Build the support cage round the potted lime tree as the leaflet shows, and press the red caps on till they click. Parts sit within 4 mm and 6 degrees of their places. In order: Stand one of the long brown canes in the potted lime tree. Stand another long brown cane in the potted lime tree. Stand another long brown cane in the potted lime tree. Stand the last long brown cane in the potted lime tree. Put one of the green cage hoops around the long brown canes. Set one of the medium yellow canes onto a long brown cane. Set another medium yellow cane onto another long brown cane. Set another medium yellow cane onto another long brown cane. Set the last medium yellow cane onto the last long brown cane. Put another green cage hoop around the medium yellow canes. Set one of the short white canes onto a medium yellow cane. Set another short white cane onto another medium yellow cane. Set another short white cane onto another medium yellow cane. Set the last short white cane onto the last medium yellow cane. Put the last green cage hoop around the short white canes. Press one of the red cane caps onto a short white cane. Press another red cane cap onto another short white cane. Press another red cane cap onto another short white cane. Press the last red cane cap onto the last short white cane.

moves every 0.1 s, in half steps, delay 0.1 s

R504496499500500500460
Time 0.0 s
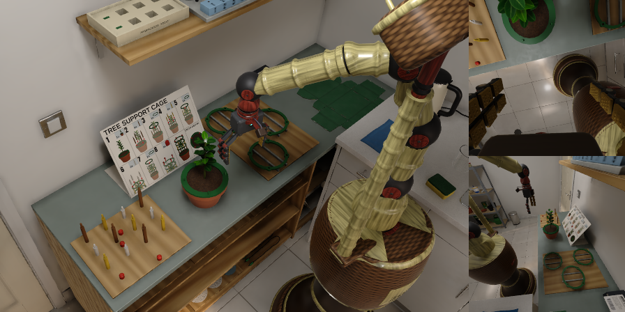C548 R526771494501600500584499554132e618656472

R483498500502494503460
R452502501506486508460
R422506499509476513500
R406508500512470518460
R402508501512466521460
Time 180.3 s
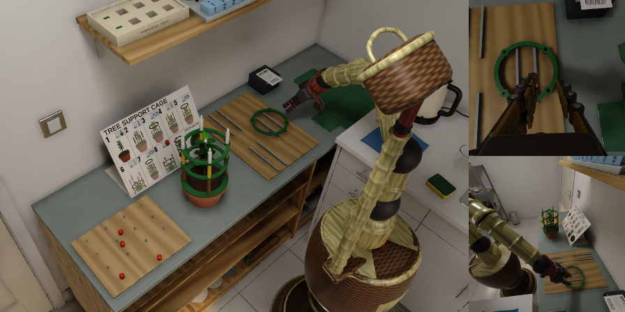C548 R586833623466587537574501567032e630708515

hold
hold
hold
R499498498
hold
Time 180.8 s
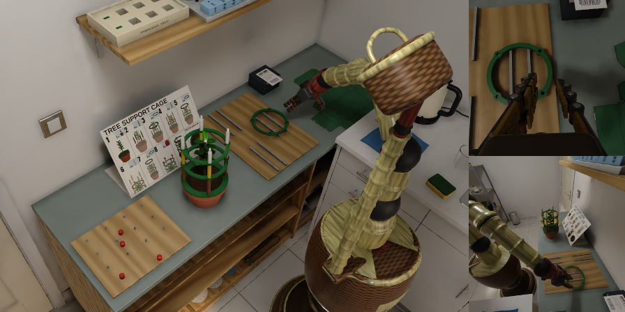C548 R587834625466586538575500566032e630710518

hold
R498498497
R496500498
hold
hold
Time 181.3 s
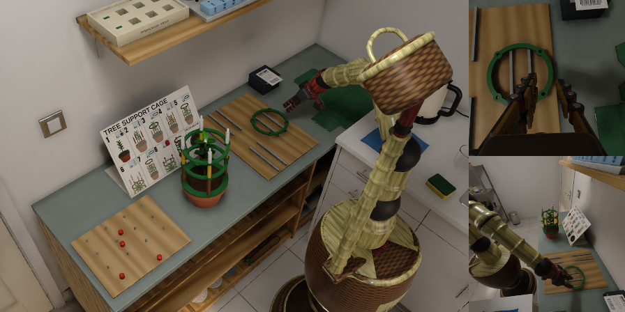C548 R587835626467586538575500566032e630710518

hold
R500500500
R490520517500498500500
R477544534500496500500
R468562546
R468564546500496500500
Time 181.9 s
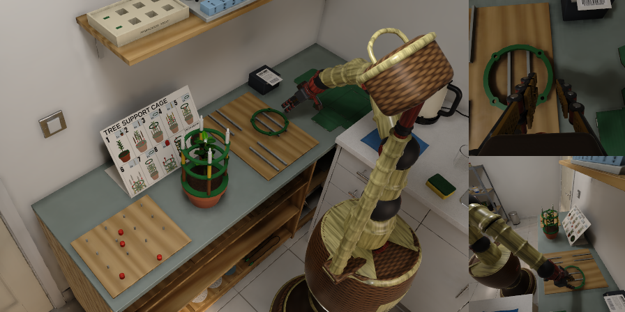C548 R585839629466587537574500567032e628714523

R477560534
R486552522
R492540510
R494528506
R499514503
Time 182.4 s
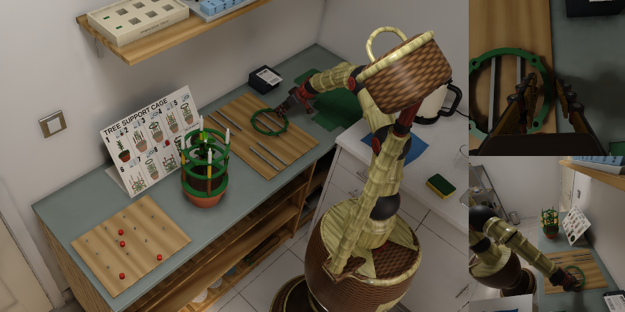C548 R579854637466587536573500569032e624725535

R500504500
hold
hold
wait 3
R502496496
hold
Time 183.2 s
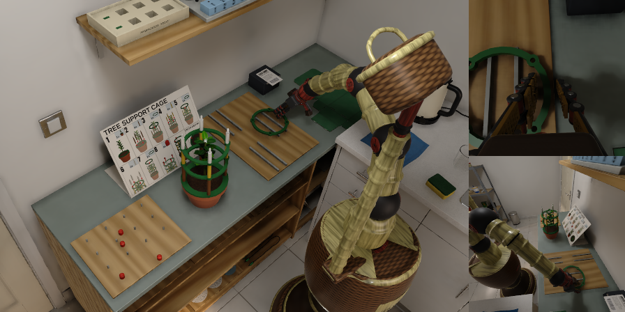C548 R579857638466587536573500569032e624727536

hold
hold
R501496497500500500468
hold
hold
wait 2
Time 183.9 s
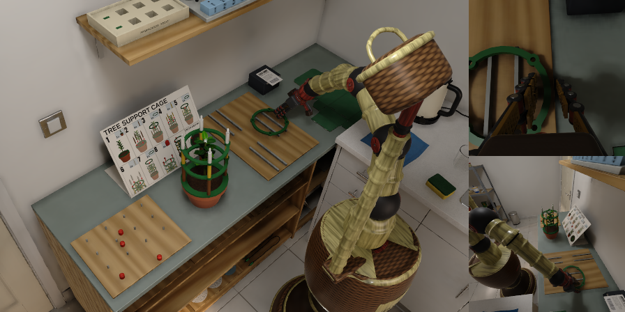C548 R579856638466587536573500569032e624727536

hold
hold
hold
hold
hold
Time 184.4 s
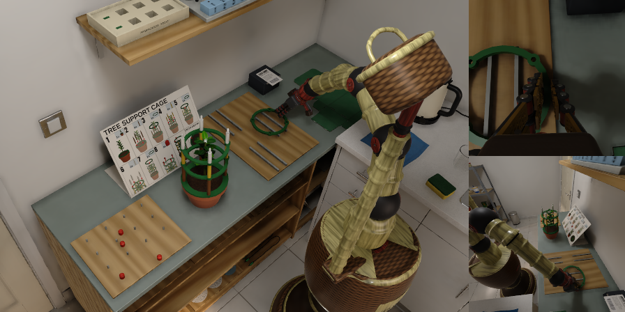C548 R579856638466587536573500569013e624727536

hold
hold
R501476497
R497452495
R489428483500498500500
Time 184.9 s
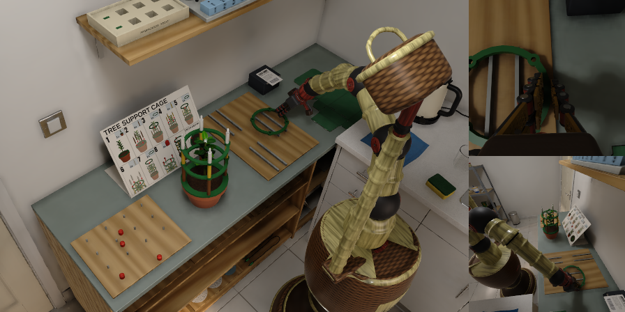C548 R579854638466586537573500569012e624726535

R478420467500496500500
R467414455500494500500
R458412444500492500500
R454412439498492501500
R453414437498492501500
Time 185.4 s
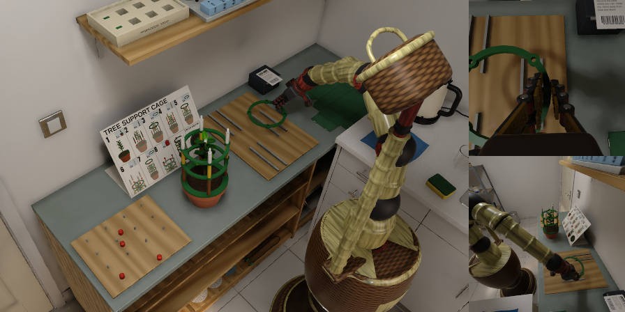C548 R572834628464586536570499572012e624714524

R454416435497492499500
R453418433497492499500
R452418436498492501500
R452418436498492501500
R451416434500492500500
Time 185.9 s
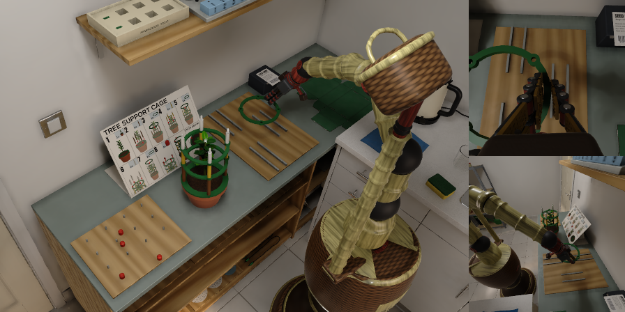C548 R560814613462586533565500576012e624702508

R451416434500492500500
R451418434498494501500
R452418436498494501500
R452418436498492501500
R449418435498492501500
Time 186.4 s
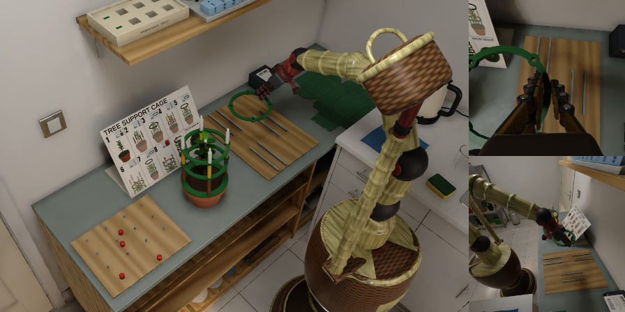C548 R547794597461586532561499579012e626694493

R448420434498492501500
R448422434498492501500
R449424431498492501500
R448428429498492501500
R448436422498492501500
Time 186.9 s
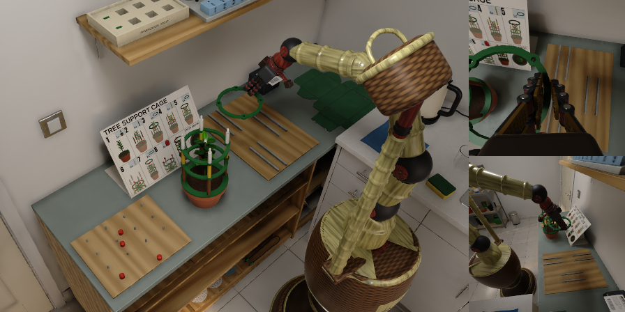C548 R534775580459586529556499583012e628690483

R447446418498492501500
R447460410
R446474406498496501500
R445488404
R445494407
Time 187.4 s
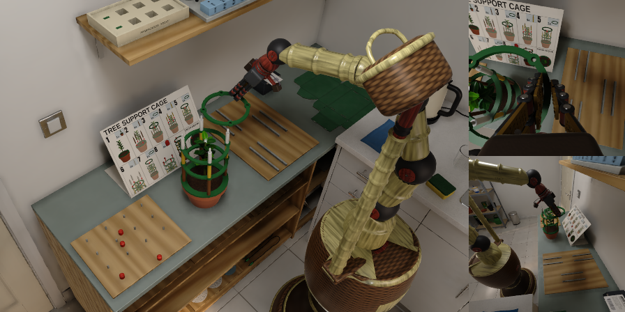C548 R520765559458587527552499585012e630688476

R449496416
R454496425
R461496435
R469496446
R479500461
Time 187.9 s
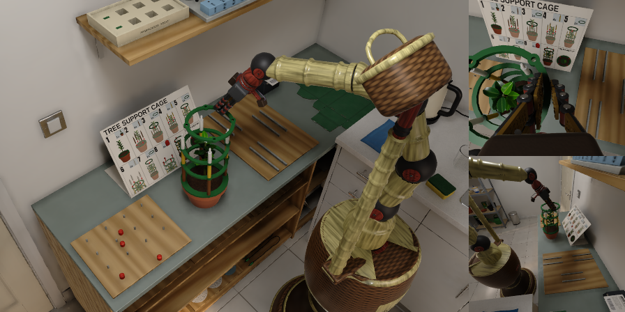C548 R507765540458587527552499585012e629688473

R487506473
R496506486
R501500494
hold
hold
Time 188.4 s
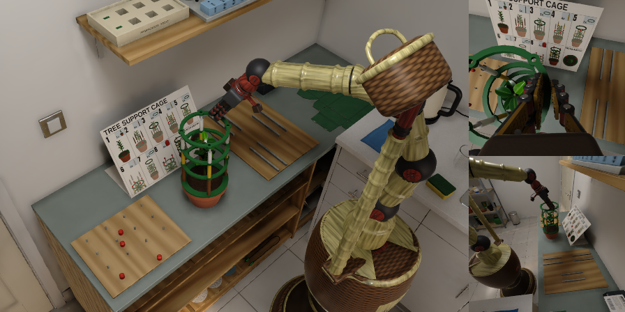C548 R504767535458587526552500585012e628688473

hold
hold
R504496499
R506496501
hold
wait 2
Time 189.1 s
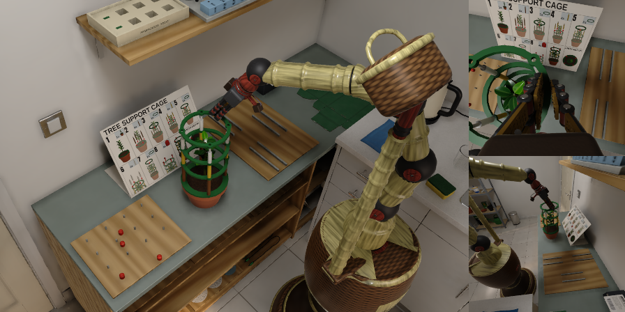C548 R504767535457587526552500585012e628688473

hold
R503500498
R503506498
R503508501500498500500
R503506501
R503506501
R503506498
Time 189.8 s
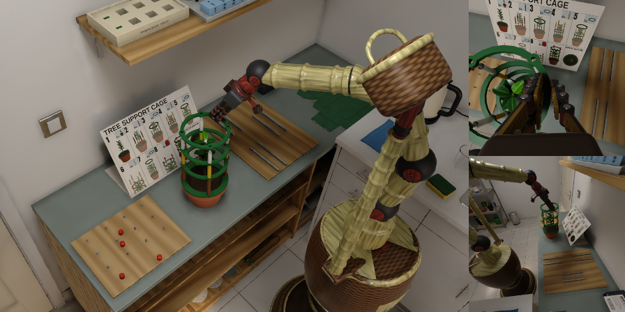C548 R504769535458587526551499586012e627688473

R503506498
R504506499
R504508499
R504508499
R504508499
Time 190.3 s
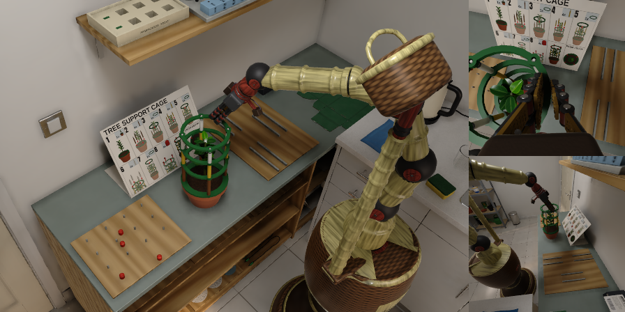C548 R504771535457587526551499586012e627689473

R504506499
R502506499
R502506499
R503504498
R504500499
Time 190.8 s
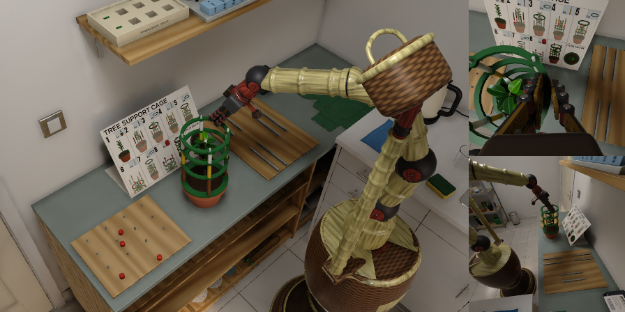C548 R504774535457587526551499586012e626689474

hold
hold
R503498501500500500512
hold
hold
R503498498
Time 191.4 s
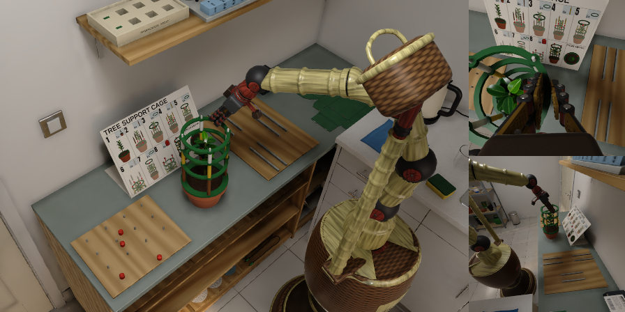C548 R504774535457587526551500586014e626689474

hold
hold
R504496499
hold
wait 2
R503472498500500500507
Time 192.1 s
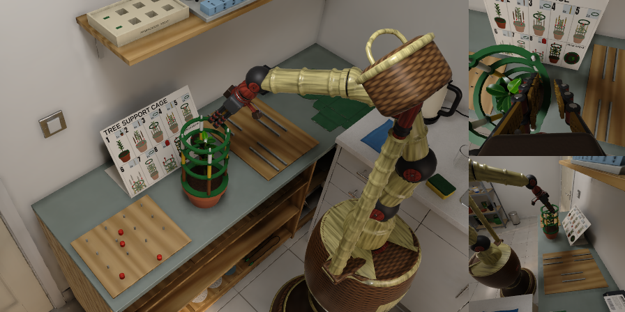C548 R504774535457587526551500586025e626689474

R500450493
R493440471501498502500
R484454448500496500500
R473464424500494500500
R465474405498494501500
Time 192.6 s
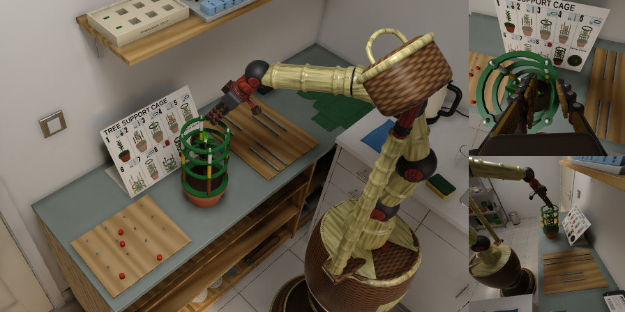C548 R501764528457587525550499587032e628688472

R463486395498494501500
R462494390498492501500
R462504390500492500500
R462516393498492501500
R463530395498492501500
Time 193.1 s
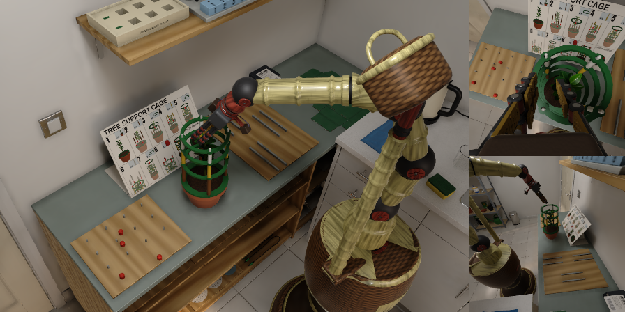C548 R491763502456587523545499589032e626688469

R465544401498492501500
R468560409498492501500
R470572416498492501500
R474582426498492501500
R476590432498492501500
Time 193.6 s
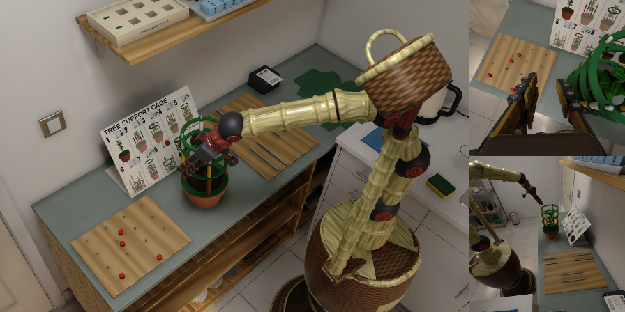C548 R482778479454587520539499592032e617690466

R478594438498492501500
R477596441498492501500
R478596442498494501500
R479598444498494501500
R479598444498492501500
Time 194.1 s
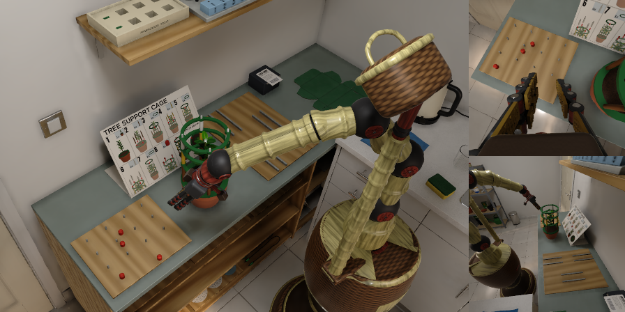C548 R475802463453587518534499594032e604696462

R479596444498492501500
R480596446498492501500
R482594447
R482586452499494503500
R485576457
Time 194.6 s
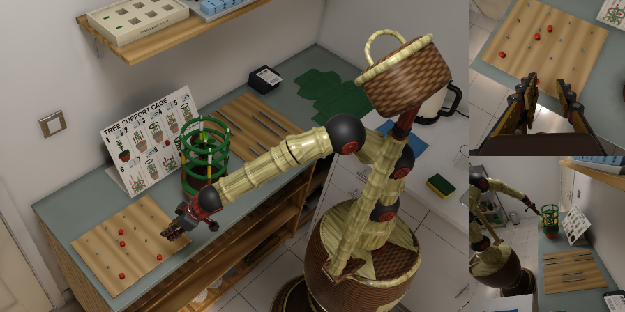C548 R469827449452587515529500596032e590706457

R488562465500496500500
R491550472
R494528484498498501500
hold
hold
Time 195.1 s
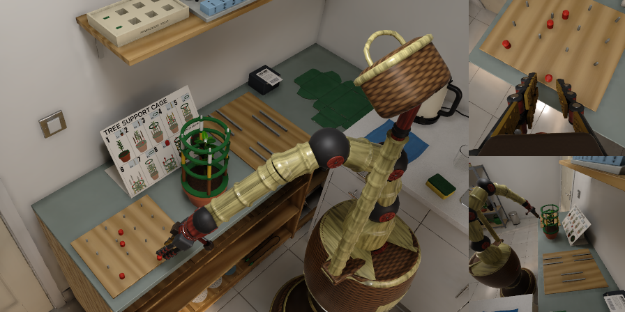C548 R466840442452587513527500596032e581715452

hold
hold
R489518505
R476536511
R473552513
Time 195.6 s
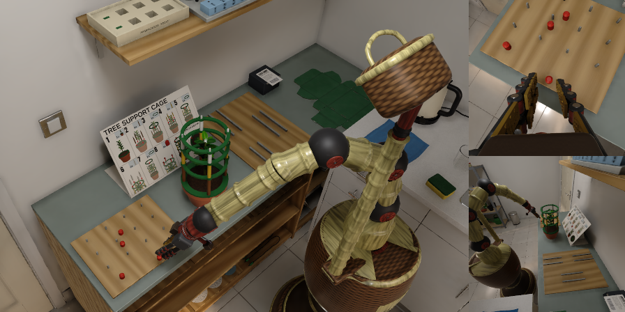C548 R464842443452587513527500596032e580716452

R475548510501500502500
R487542506
R495536503
R499528503
R500522500
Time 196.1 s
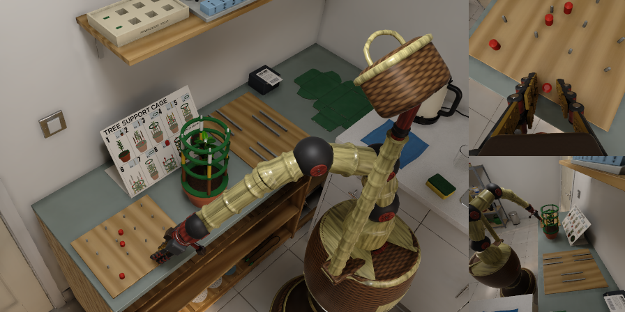C548 R459854445452587514527500596032e572724452

R502510499
hold
hold
hold
hold
R503496501500500500468
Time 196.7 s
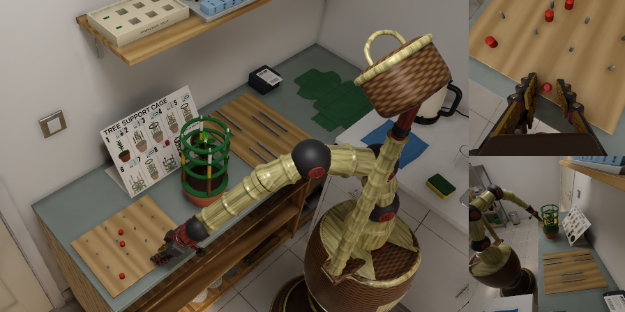C548 R459857445452586513527500596032e571727452

hold
R503496501
hold
hold
hold
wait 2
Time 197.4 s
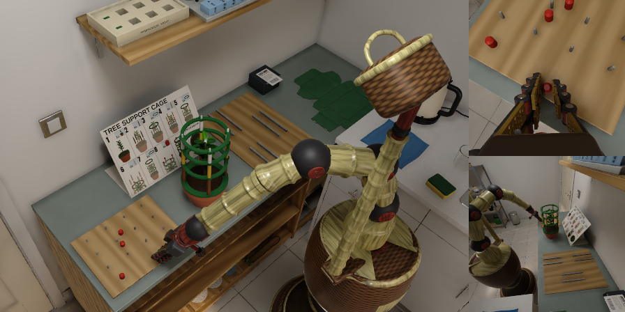C548 R459857445452587513527500596017e571727452

hold
hold
hold
hold
R502476499
R503452501
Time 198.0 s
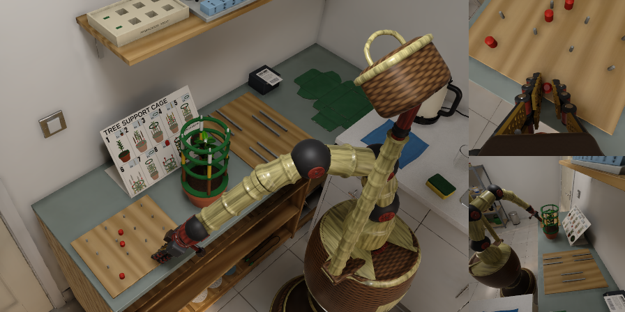C548 R459857445452587513527500596017e571727452

R506424508
R512412518
R514402532
R517400544
R520402552
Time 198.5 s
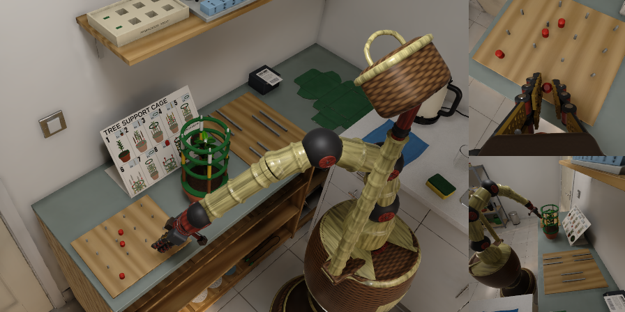C548 R461840449451586513527500596017e578716455

R522404558502502499500
R520406559
R520406562
R517406561500502500500
R516406564
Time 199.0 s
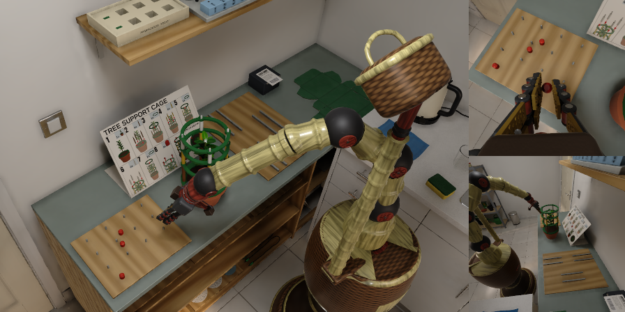C548 R465816463451586514527500596017e590704462

R516406564
R516406564502502499500
R515406565
R515408565
R515408565
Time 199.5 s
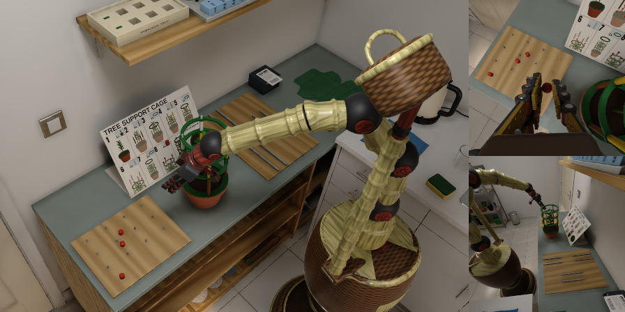C548 R468794479452586514528500596017e601696467

R516410567500502500500
R517412568
R518418570
R517428568502502499500
R517444565
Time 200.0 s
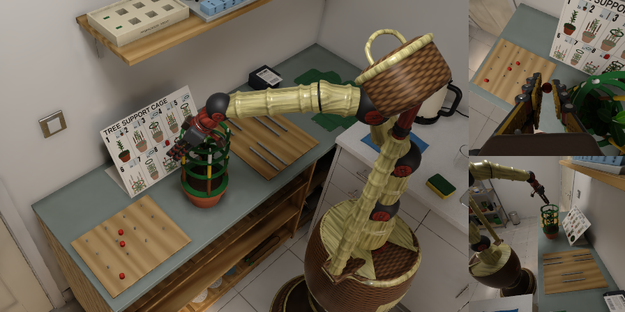C548 R472772496452586514529501596017e608692471

R515464562
R515482558
R512492547
R512494535
R508496519
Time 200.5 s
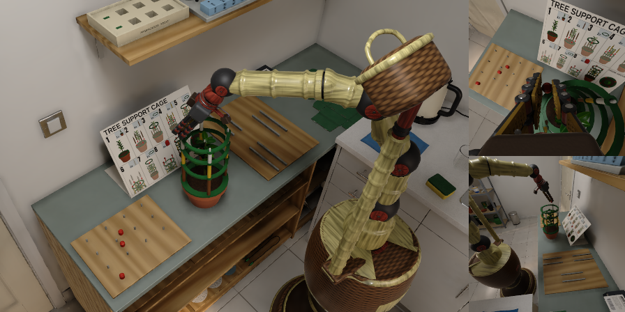C548 R475765511452587514530500596017e610691475

hold
hold
hold
hold
R506498501
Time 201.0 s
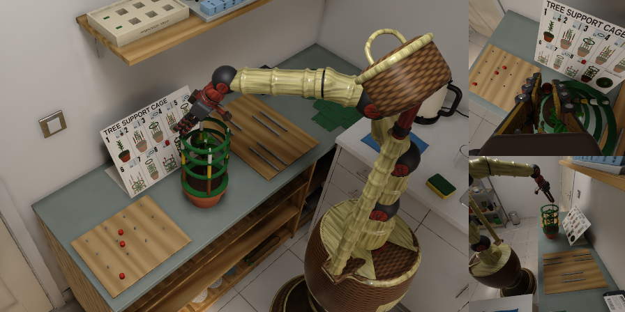C548 R475765513452587515530500595017e610691475

R506502501
R506504501
R503506501
R503506501
R504508499
